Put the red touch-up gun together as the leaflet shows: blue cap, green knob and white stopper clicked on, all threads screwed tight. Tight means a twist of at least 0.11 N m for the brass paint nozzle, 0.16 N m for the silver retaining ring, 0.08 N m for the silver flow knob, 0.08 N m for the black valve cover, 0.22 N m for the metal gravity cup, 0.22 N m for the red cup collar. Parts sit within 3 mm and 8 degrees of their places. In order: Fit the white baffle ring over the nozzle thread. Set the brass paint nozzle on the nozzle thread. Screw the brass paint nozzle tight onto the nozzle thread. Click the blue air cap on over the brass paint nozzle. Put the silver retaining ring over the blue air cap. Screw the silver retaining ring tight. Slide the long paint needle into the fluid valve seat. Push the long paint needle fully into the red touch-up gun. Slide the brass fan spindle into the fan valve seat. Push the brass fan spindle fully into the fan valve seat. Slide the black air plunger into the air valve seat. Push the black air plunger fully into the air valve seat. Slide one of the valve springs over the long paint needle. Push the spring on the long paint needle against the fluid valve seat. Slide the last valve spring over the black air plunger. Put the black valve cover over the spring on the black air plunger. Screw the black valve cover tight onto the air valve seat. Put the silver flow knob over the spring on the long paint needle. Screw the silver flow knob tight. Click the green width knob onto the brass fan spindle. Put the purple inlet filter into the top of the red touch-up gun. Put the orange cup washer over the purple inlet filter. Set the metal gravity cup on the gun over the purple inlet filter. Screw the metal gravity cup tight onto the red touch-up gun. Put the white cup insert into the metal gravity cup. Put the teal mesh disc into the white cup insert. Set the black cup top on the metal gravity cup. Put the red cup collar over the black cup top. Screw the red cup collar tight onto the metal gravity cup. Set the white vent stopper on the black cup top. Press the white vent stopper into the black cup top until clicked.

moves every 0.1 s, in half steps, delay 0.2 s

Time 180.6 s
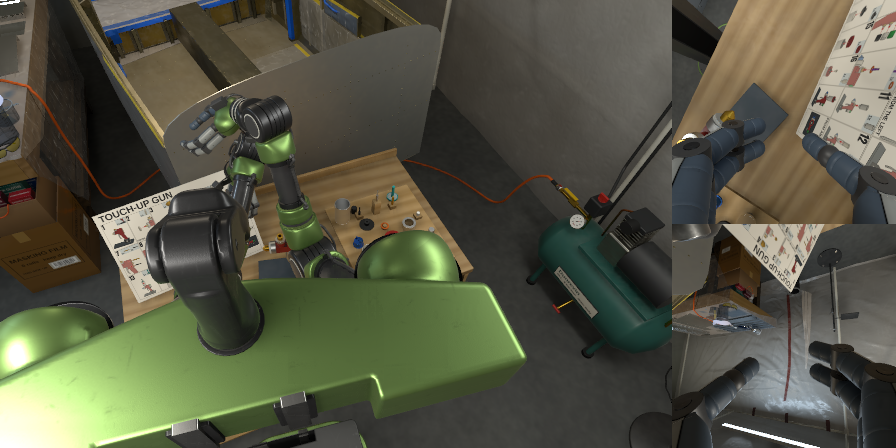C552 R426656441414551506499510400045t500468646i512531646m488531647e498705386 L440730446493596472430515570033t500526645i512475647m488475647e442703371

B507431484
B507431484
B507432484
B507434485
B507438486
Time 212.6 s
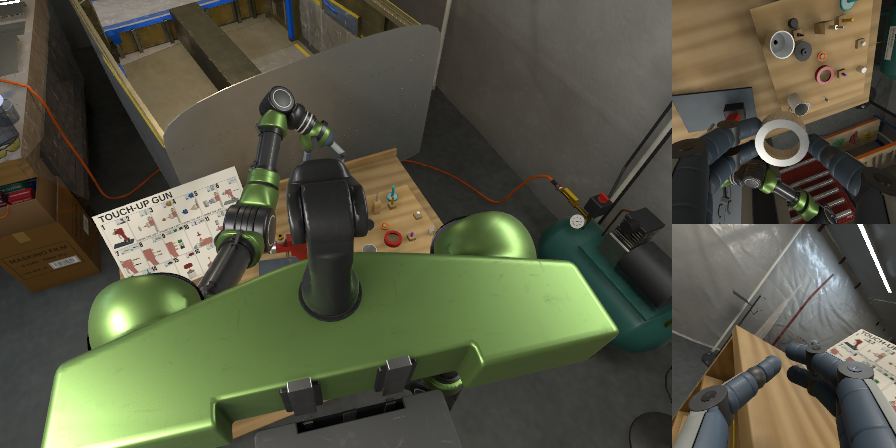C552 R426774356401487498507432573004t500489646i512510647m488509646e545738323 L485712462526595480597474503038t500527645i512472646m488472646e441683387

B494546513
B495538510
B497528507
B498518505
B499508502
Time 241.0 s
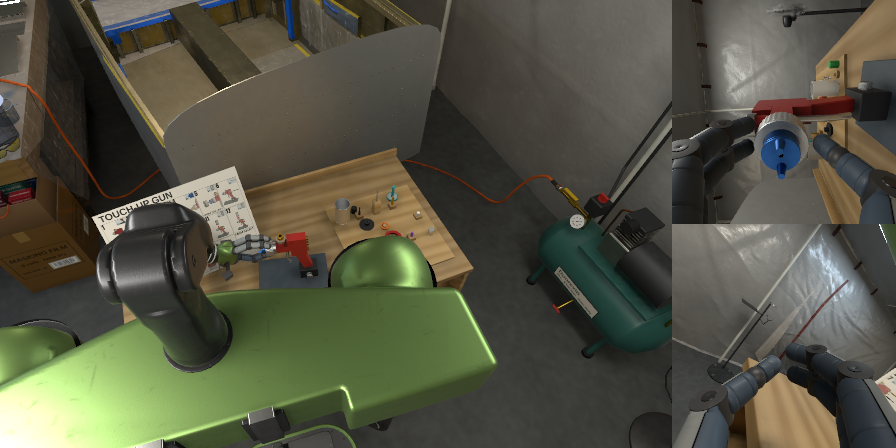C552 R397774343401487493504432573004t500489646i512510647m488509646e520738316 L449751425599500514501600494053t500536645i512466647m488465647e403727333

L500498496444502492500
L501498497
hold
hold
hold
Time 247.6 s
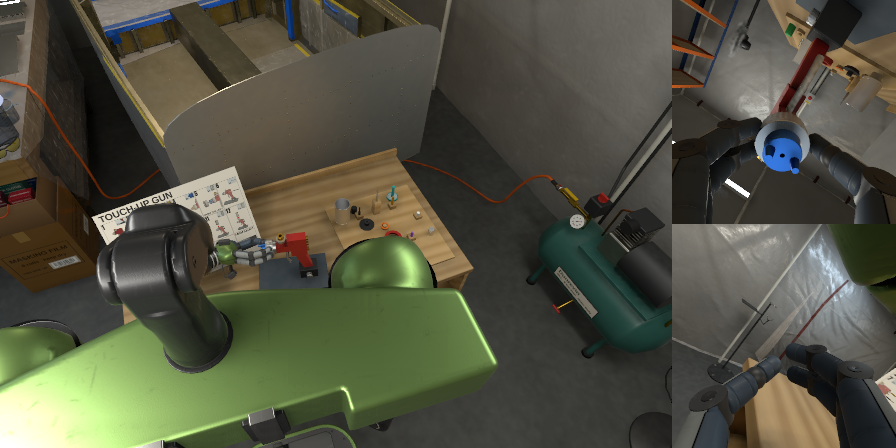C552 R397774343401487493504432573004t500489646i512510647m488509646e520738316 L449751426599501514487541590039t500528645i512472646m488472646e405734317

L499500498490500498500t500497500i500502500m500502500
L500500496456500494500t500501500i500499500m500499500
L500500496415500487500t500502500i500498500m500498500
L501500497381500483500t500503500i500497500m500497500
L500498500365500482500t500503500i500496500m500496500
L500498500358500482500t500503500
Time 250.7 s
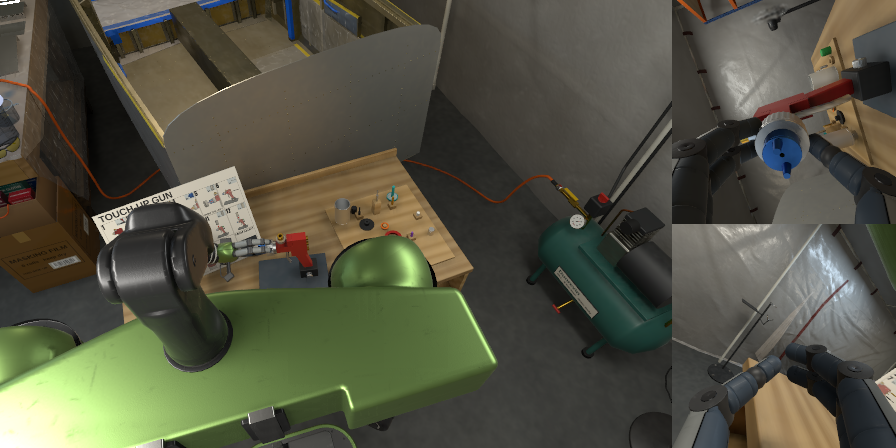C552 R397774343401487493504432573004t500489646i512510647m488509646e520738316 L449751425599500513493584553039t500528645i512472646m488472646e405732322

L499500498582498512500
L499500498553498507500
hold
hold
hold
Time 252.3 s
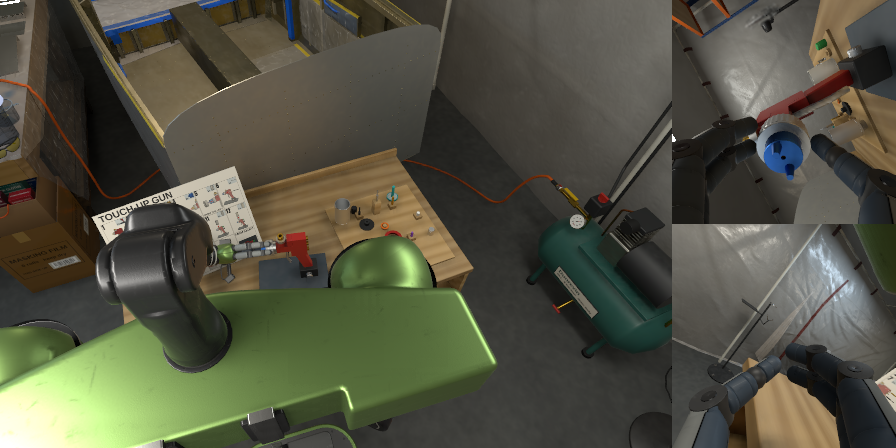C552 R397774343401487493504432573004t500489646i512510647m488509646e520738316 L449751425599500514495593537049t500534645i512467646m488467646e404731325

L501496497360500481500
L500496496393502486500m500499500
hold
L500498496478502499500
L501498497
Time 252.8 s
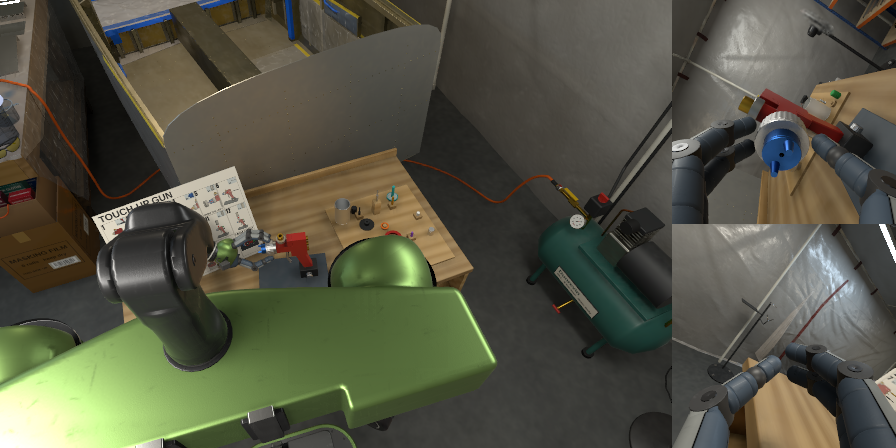C552 R397774343401487493504432573004t500489646i512510647m488509646e520738316 L449751425599500514507588453051t500534645i512467646m488466646e402723340

hold
hold
L502500499502500499500t500496500i500505500m500505500
hold
L501498497504500500500
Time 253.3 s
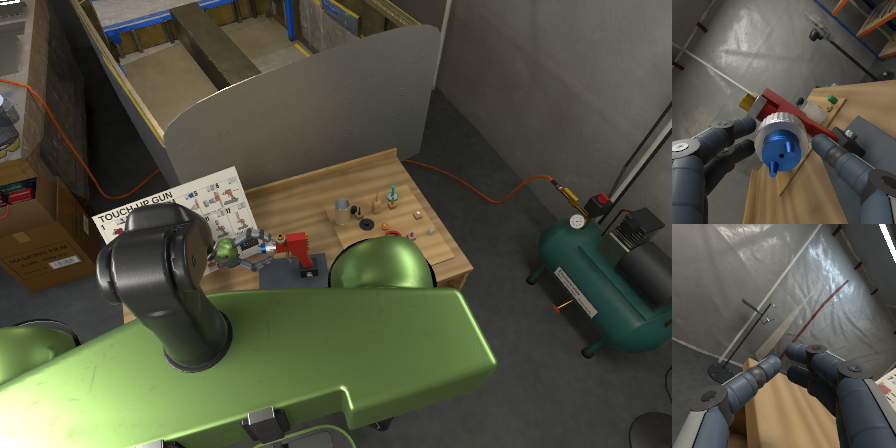C552 R397774343401487493504432573004t500489646i512510647m488509646e520738316 L449751425599501514506587451050t500534645i512467646m488467646e402722341

L501498497509500500500t500496500i500504500m500504500
L501498497530500504500t500499500i500501500m500501500
L501500497556500508500t500495499i500504499m500504499
L501500497579500511500t500491498i500508498m500507498
L501498497591500512500t500490498i500509498m500508498
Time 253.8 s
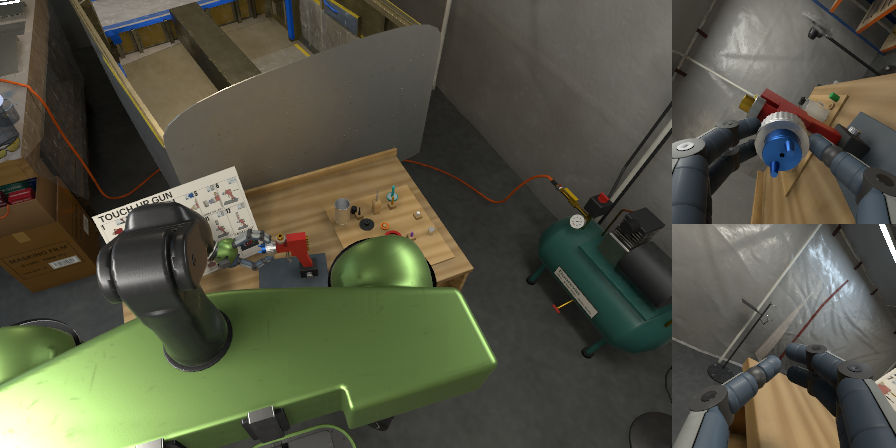C552 R397774343401487493504432573004t500489646i512510647m488509646e520738316 L449751425599500514505593464042t500530645i512471647m488471647e403724338

L499498498594500515500t500490498i500510498m500510498
L499498498596500514500t500490498i500510498
L499498498596500514500i500510498
L498500496595500512500
L498500496595500512500
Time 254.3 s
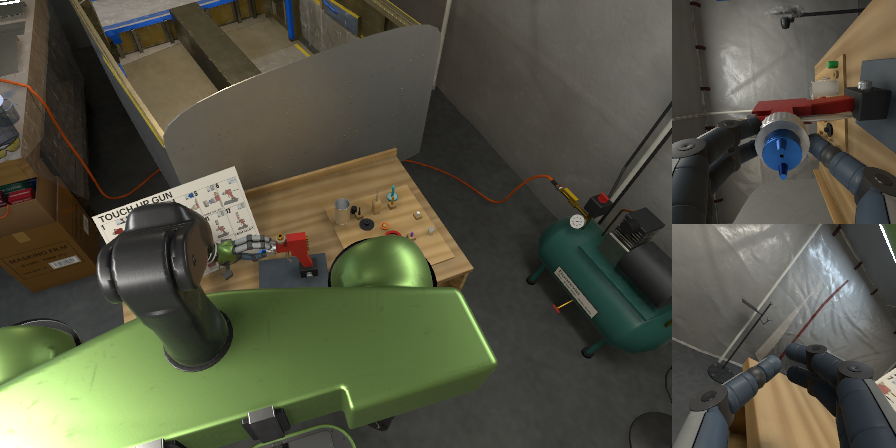C552 R397774343401487493504432573004t500489646i512510647m488509646e520738316 L449751425599500513496595530039t500528645i512472646m488472646e404730327

L498500496595498512500
L499500498595498512500
L499500498591498512500
L499500498565498508500
L499500498536498506500
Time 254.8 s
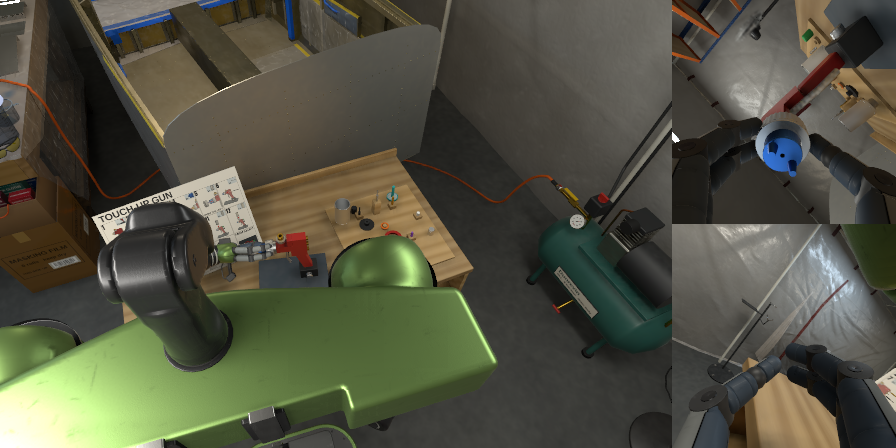C552 R397774343401487493504432573004t500489646i512510647m488509646e520738316 L449751425599500513489555583039t500529645i512472646m488473646e405733318

hold
hold
hold
L498500496499500498500t500492498i500507499m500507499
L498500496490500498500t500497500i500502500m500502500
L500500496456502494500t500501500i500499500m500499500
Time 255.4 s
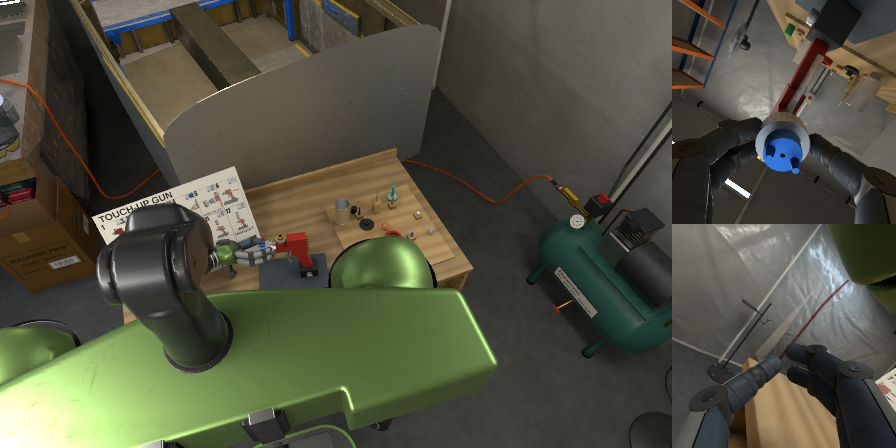C552 R397774343401487493504432573004t500489646i512510647m488509646e520738316 L449751425599501514487541590039t500529645i512472646m488472646e406734316

L500500496415502487500t500502500i500498500m500498500
L501500497381500483500t500503500i500496500m500497500
L499500498365498482500t500503500i500495500m500496500
L500498500358498482500t500503500
L500498500358500482500
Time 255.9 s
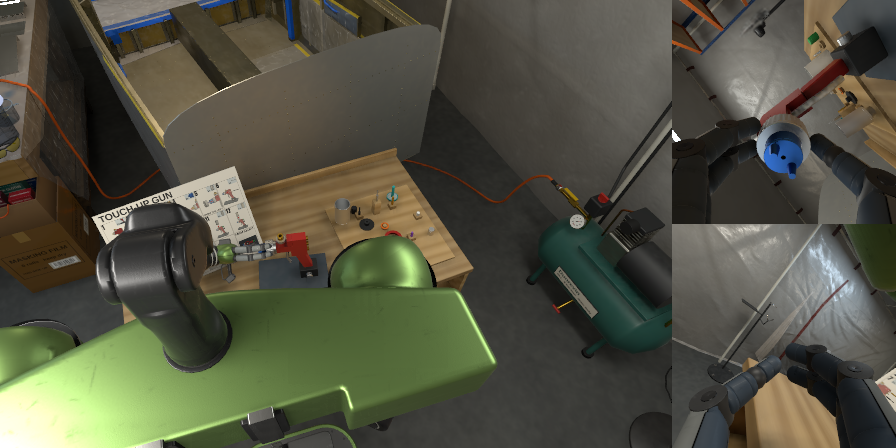C552 R397774343401487493504432573004t500489646i512510647m488509646e520738316 L449751425599499513493585553046t500532645i512469647m488469647e405732322

L500498500358500482500m500498500
L501498497363502482500t500501500i500499500
L501496497398502487500
hold
hold
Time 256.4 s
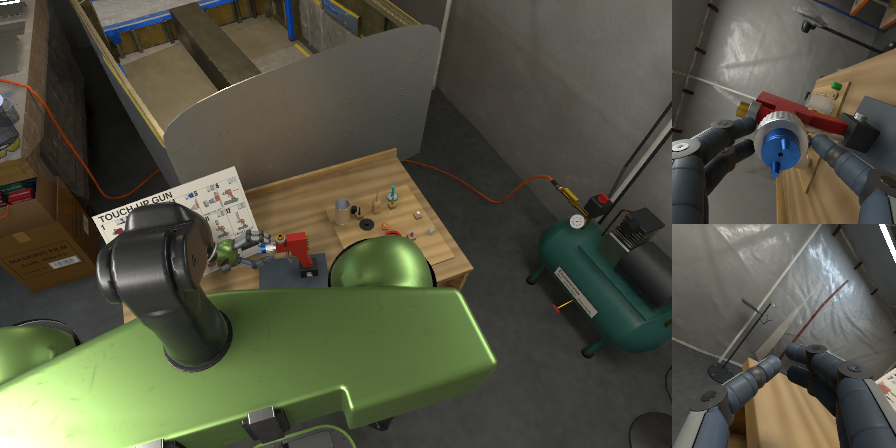C552 R397774343401487493504432573004t500489646i512510647m488509646e520738316 L449751425599500514506591459051t500534645i512467647m488466647e403723339

L500498496496500500500
hold
hold
hold
L502500499503500501500t500495500i500505500m500505500
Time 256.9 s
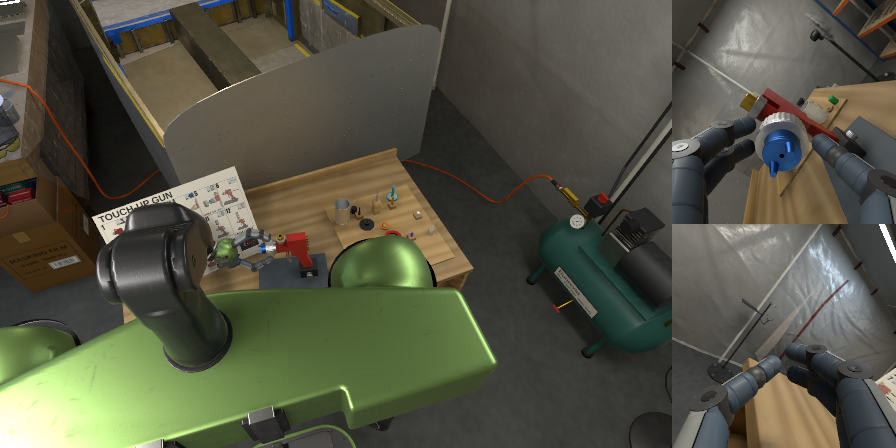C552 R397774343401487493504432573004t500489646i512510647m488509646e520738316 L449751425599500514507587451051t500535645i512466647m488466647e402722341

hold
L501498497504500500500i500505500m500505500
L501498497509500500500t500499500i500501500m500501500
L501500497530500504500t500496499i500503499m500503499
L501500497556500508500t500492498i500506499m500506499
L501500497579500511500t500488497i500509498m500509498
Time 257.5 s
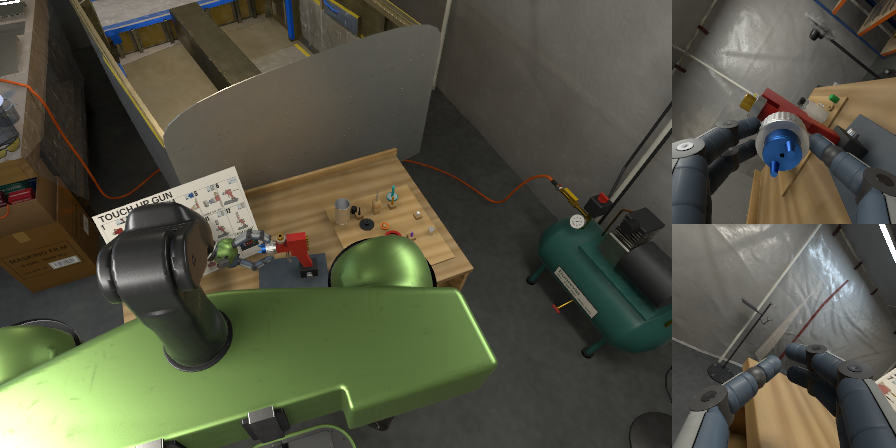C552 R397774343401487493504432573004t500489646i512510647m488509646e520738316 L449751425599500514506590456042t500530645i512470647m488471647e403723340

L501498497591500512500t500490498
L499498498594500515500t500490498i500511498m500510498
L499498498596500514500
L501498497596500514500i500510498
L501500497596500514500t500489497
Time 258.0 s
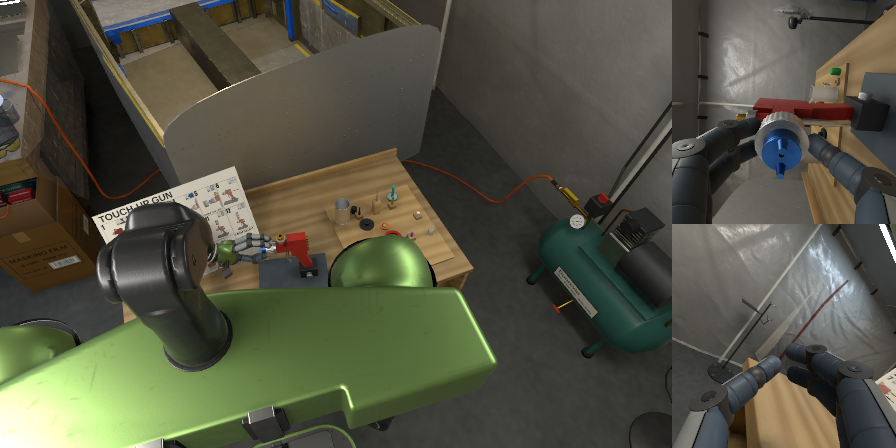C552 R397774343401487493504432573004t500489646i512510647m488509646e520738316 L449751425599500513498599516039t500528645i512472646m488472646e404729329

L500500496595500512500
L500500496595500512500
L500500496595498512500
L501500497591498512500
L498500496565498508500
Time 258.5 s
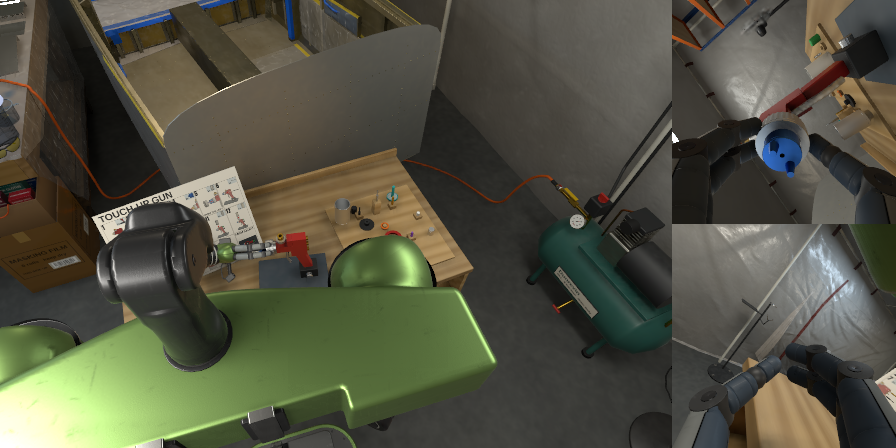C552 R397774343401487493504432573004t500489646i512510647m488509646e520738316 L449751425599500513490565575039t500528645i512472646m488472646e405733319

L499500498536498506500
hold
hold
hold
L500500496497500499500t500492498i500507499m500506499
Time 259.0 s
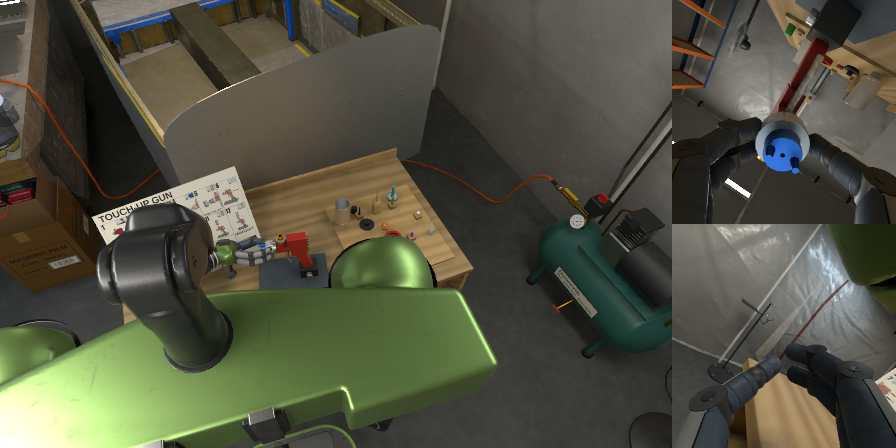C552 R397774343401487493504432573004t500489646i512510647m488509646e520738316 L449751425599501514487541590039t500528645i512472646m488472646e406734316

L500500496490500498500t500497500i500502500m500502500
L500500496456502494500t500501500i500499500m500499500
L500500496415502487500t500502500i500498500m500498500
L501500497381500483500t500503500i500496500m500497500
L501498497365498482500t500503500i500495500m500496500
L500500500358498482500
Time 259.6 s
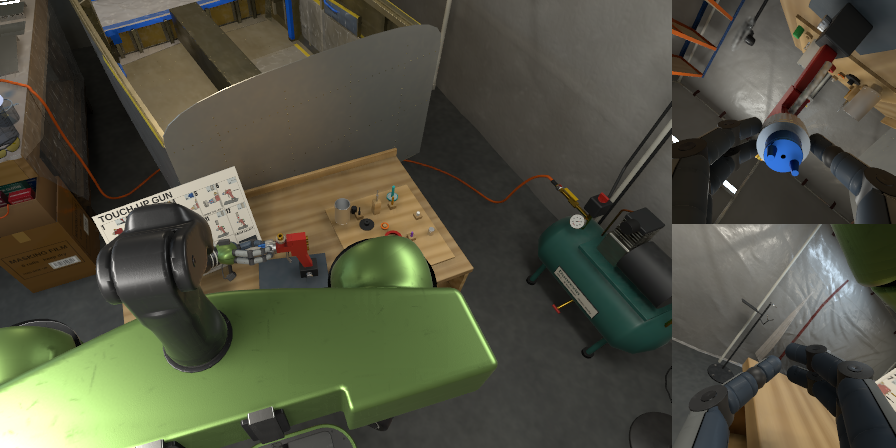C552 R397774343401487493504432573004t500489646i512510647m488509646e520738316 L449751425599500513491565575044t500531645i512471647m488471647e405733320

L500498500357500483500t500502500m500497500
L500498500357500483500
L499496498363502482500t500501500i500499500
L501498497399502486500t500501500
L501496497444502492500
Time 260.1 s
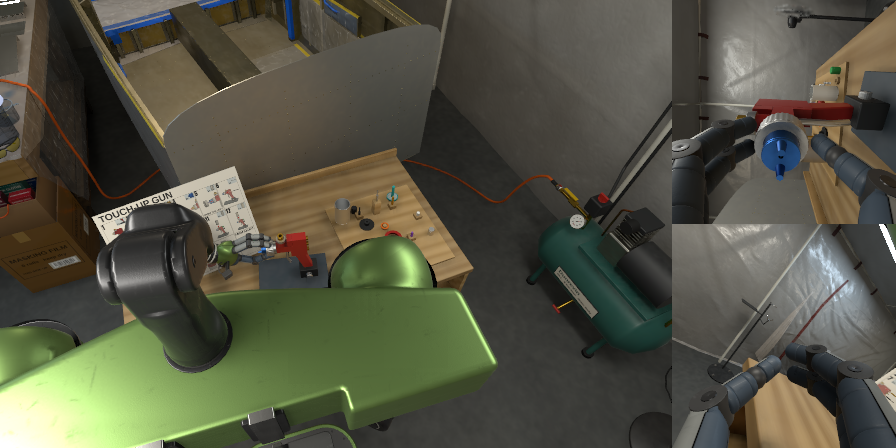C552 R397774343401487493504432573004t500489646i512510647m488509646e520738316 L449751425599500514502599484050t500534645i512467647m488467647e403725336

hold
hold
hold
hold
Lt500495500i500505500m500505500
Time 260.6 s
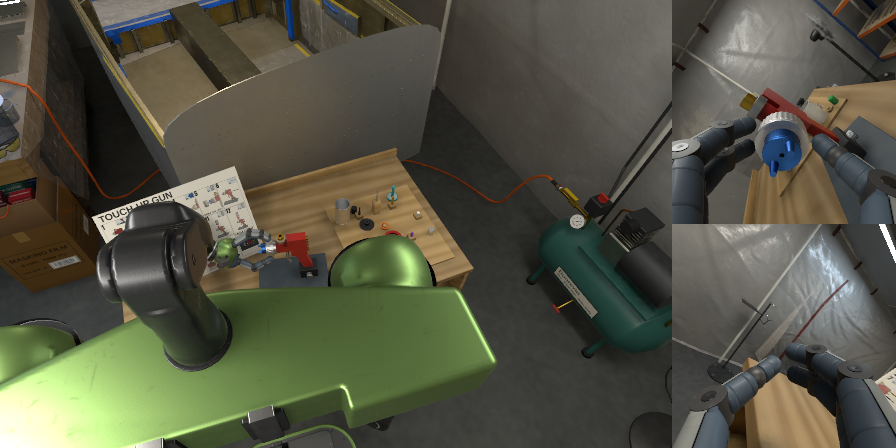C552 R397774343401487493504432573004t500489646i512510647m488509646e520738316 L449751425599500514507587451051t500535645i512466647m488467647e402722341

L499500498503500501500
Li500505500m500505500
L501498497509500500500t500499500i500501500m500501500
L501498497530500504500t500497499i500503499m500503499
L501500497558500507500t500492498i500506498m500506498
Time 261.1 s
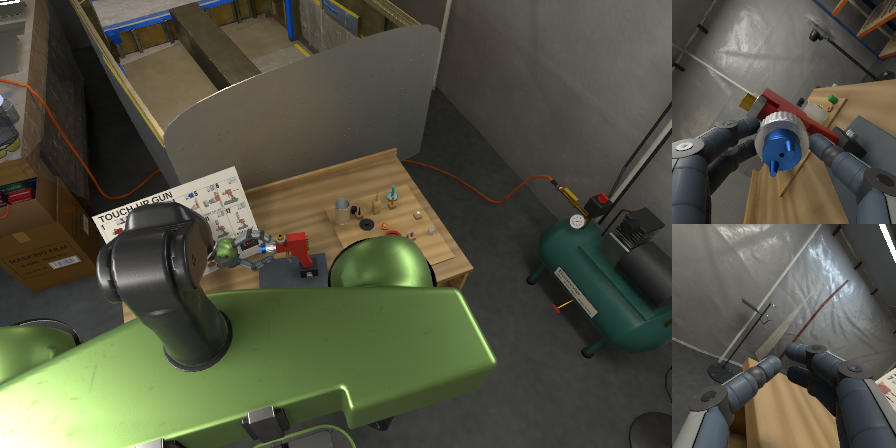C552 R397774343401487493504432573004t500489646i512510647m488509646e520738316 L449751425599500513506588452043t500530645i512470647m488470647e402722341

L501500497580500512500t500488497i500509498m500509498
L501498497591500512500
L499498498593500513500i500510498m500509498
L499498498595500512500
L499498498596498514500
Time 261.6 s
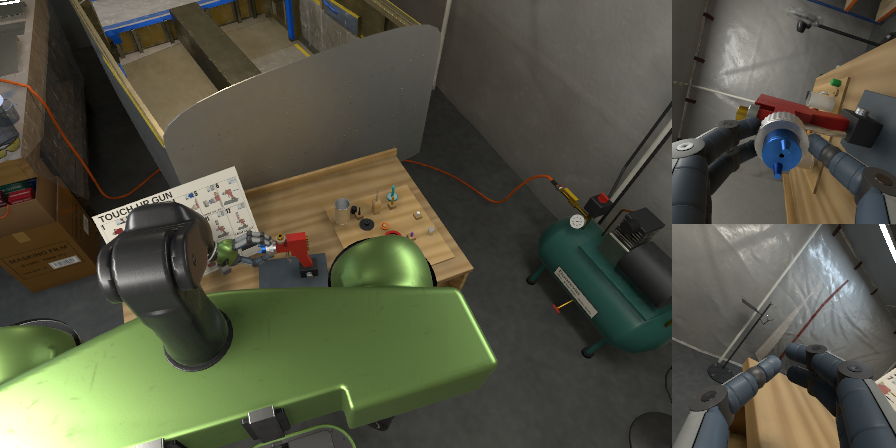C552 R397774343401487493504432573004t500489646i512510647m488509646e520738316 L449751425599500513500600496039t500528645i512472646m488472646e404728332

L500498496596498514500i500509498
L500498496595498512500
L500498496595500512500
L500500496595500512500
L499500498591500512500
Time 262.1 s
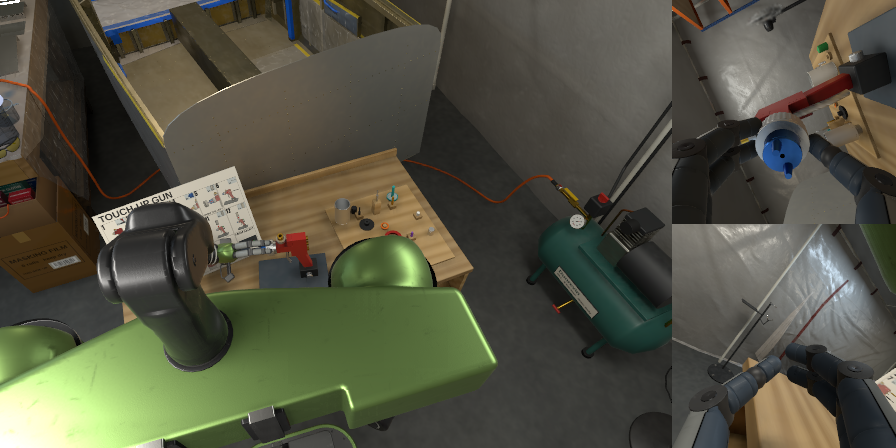C552 R397774343401487493504432573004t500489646i512510647m488509646e520738316 L449751425599500513492580560039t500528645i512472646m488472646e405733320

L498500496565498508500
hold
L498500496512498501500
hold
hold
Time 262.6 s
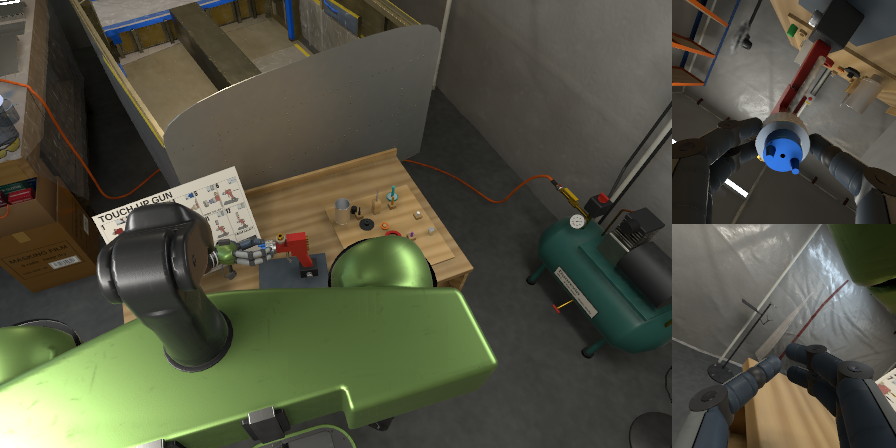C552 R397774343401487493504432573004t500489646i512510647m488509646e520738316 L449751425599500514487541590039t500529645i512472646m488472646e406734316

Lt500494499i500504499m500504499
L500500496490500498500t500501500i500501500m500501500
L500500496455502492500t500502500i500499500m500498500
L500500496415502487500t500503500i500497500m500497500
L499498498381500483500t500503500i500495500m500496500
L500498500365500482500i500496500
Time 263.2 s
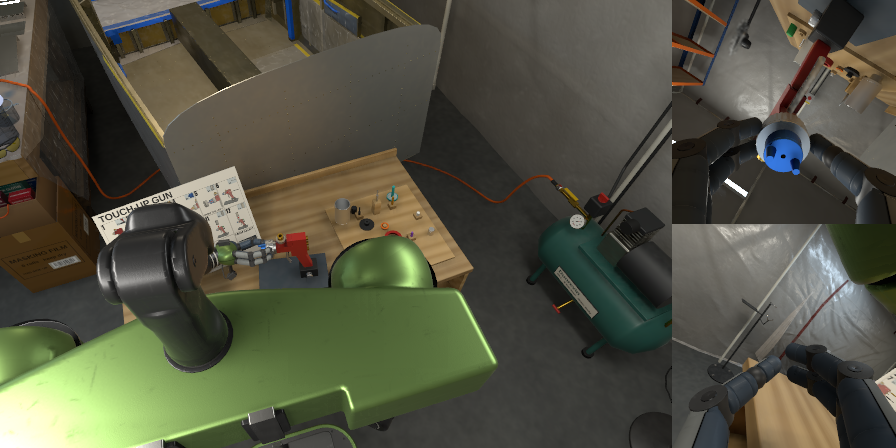C552 R397774343401487493504432573004t500489646i512510647m488509646e520738316 L449751425599500513489552585043t500531645i512472646m488471646e405733318

L500498500358498482500
L500498500357500483500t500501500i500498500m500498500
L500498500357500483500t500501500
L501498497363502482500t500502500
L501498497399502486500
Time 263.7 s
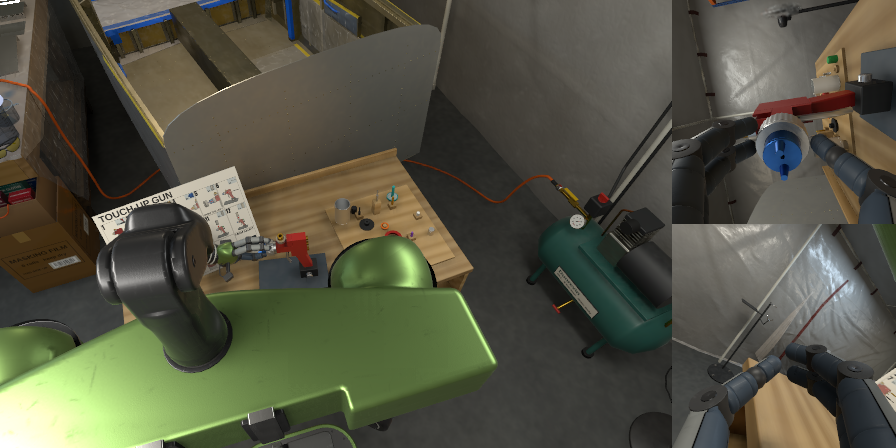C552 R397774343401487493504432573004t500489646i512510647m488509646e520738316 L449751425599500514500600504049t500533645i512467646m488467646e403727332

L501498497444502492500
hold
Lt500500501
hold
L501498497
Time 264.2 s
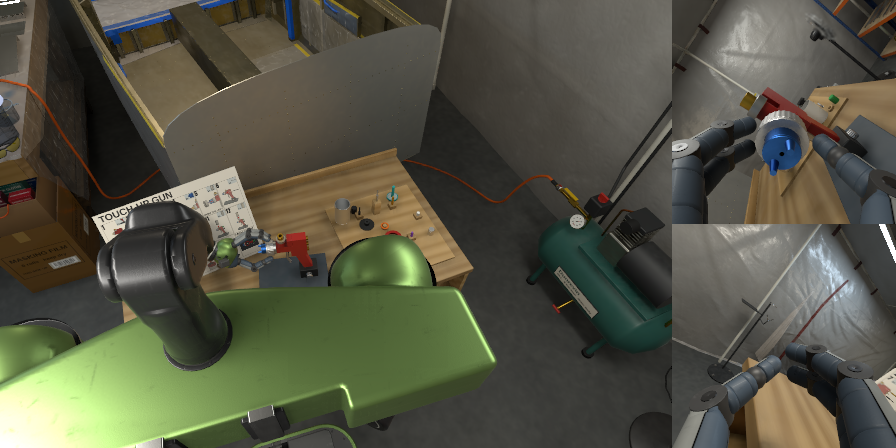C552 R397774343401487493504432573004t500489646i512510647m488509646e520738316 L449751425599500514507587451051t500535645i512467646m488467646e402722341

Lt500495500i500504501m500504501
hold
L501498497503500501500t500495499i500505500m500504500
L501498497t500499500i500501500m500501500
L501498497517500503500t500496499i500503499m500503499
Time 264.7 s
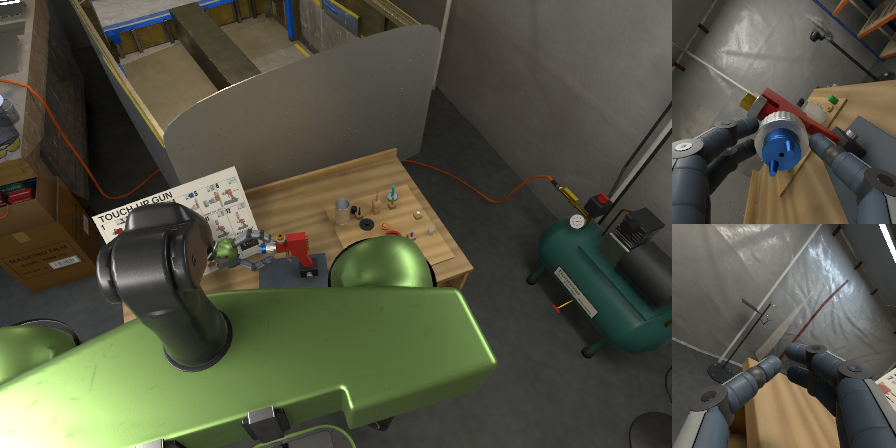C552 R397774343401487493504432573004t500489646i512510647m488509646e520738316 L449751425599500514507587452044t500531645i512470647m488470647e402722341

L501500497542500505500t500492498i500506498m500506498
L501500497568500509500t500488497i500509498m500510498
L501498497585500513500i500509498
L499498498592500514500t500489497i500510498
L499498498595500512500m500509498
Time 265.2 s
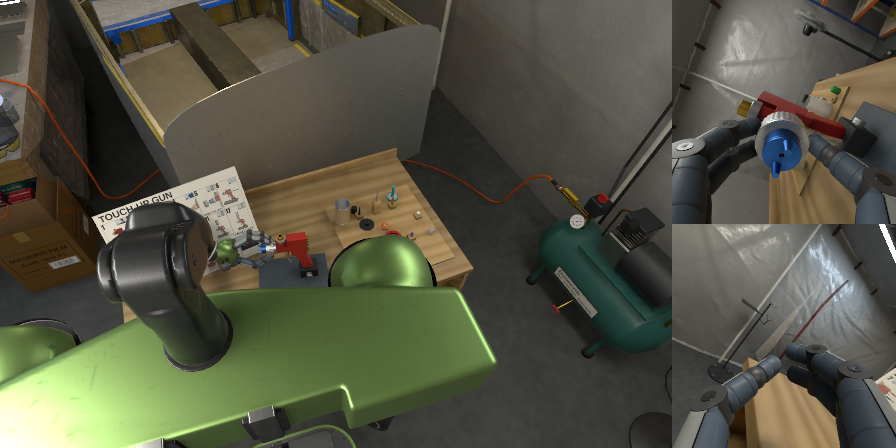C552 R397774343401487493504432573004t500489646i512510647m488509646e520738316 L449751425599500513502598481039t500528645i512471646m488472646e403726335

L499498498595500512500
L501498497595500512500
L501498497596498514500
L500498496596498514500
L500498496595498512500
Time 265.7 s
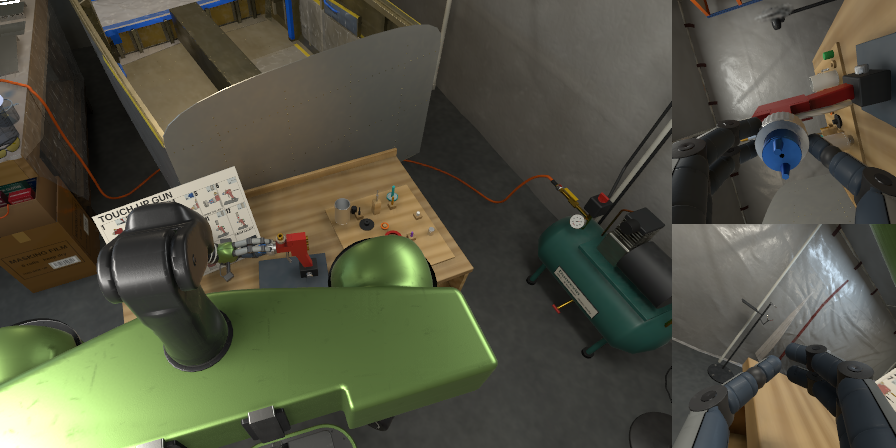C552 R397774343401487493504432573004t500489646i512510647m488509646e520738316 L449751425599500513494588547039t500528645i512472646m488472646e405731324

L500498496595500512500
L499500498582500512500
L499500498553498507500
hold
hold
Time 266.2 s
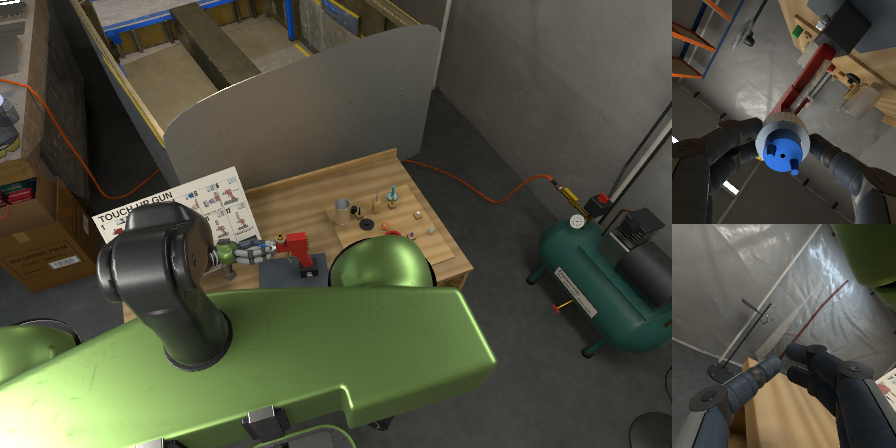C552 R397774343401487493504432573004t500489646i512510647m488509646e520738316 L449751425599501513488544589039t500529645i512473646m488473646e405734317

hold
L498500496500500500500
Lt500491498i500506499m500506499
Lt500497500i500502500m500502500
L500500496493500499500t500501500i500499500m500499500
L500500496460502494500t500502500i500498500m500498500
L501500497418502488500t500503500i500497500m500497500
L502498499383500484500t500503500i500496500m500496500
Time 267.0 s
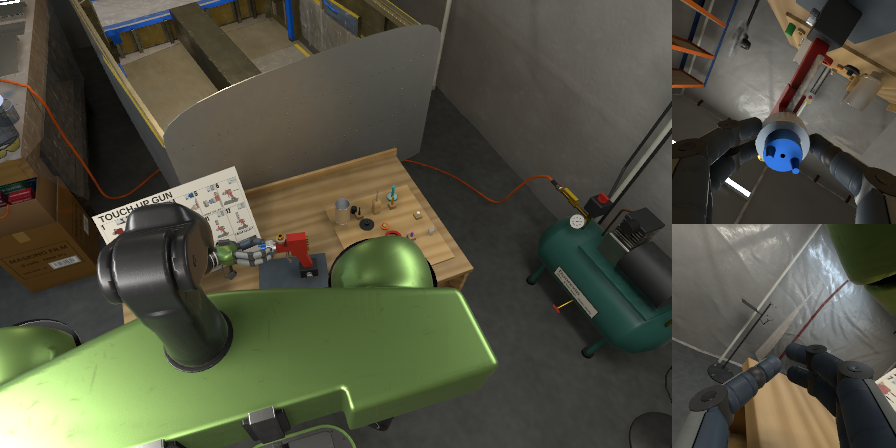C552 R397774343401487493504432573004t500489646i512510647m488509646e520738316 L449751425599500514487543589042t500530645i512472647m488471646e406734316

L500498500366500483500
L500498500358498482500i500497500
L500498500358500482500t500501500m500498500
L499498498358500482500t500501500i500498500
L499498498360502481500
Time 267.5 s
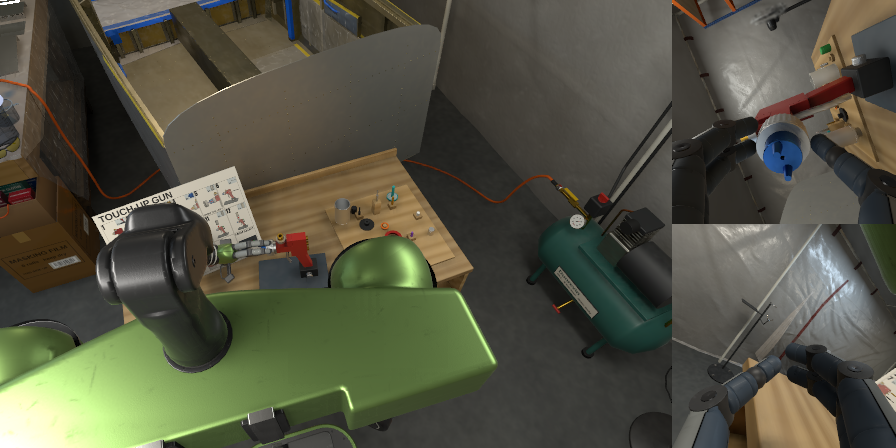C552 R397774343401487493504432573004t500489646i512510647m488509646e520738316 L449751425599499514497596527049t500533645i512468646m488467646e404729328

L499498498393502486500t500501500
L501496497
hold
L502498495496500500500
hold
